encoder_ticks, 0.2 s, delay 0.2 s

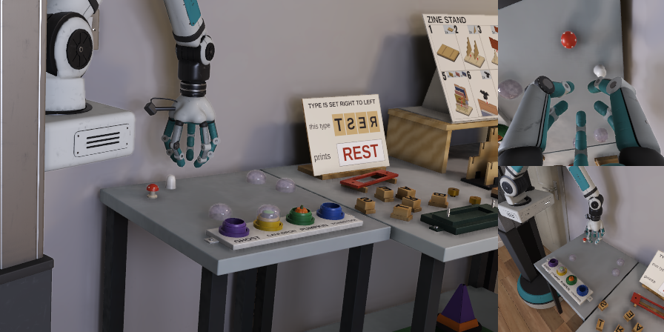R joints -14 37 108 -1 35 8, 558 118 933, 1 -1 -100, 99 11 1, 46, tips 0 -31 147, 30 -10 146, 18 25 147, -18 25 146, -30 -10 146. Torso joints 766. Base. Camera -825 -1129 1427, 76 59 -26, 63 -77 8
1894,2465,3278,2039,2441,2139,46,0,-31,147,30,-10,146,18,25,147,-18,25,146,-30,-10,146,766,0,0,2048

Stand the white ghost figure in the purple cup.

1833,2483,3254,2045,2447,2194,47,0,-31,147,30,-9,146,18,26,147,-19,26,146,-30,-10,146,766,0,0,2048
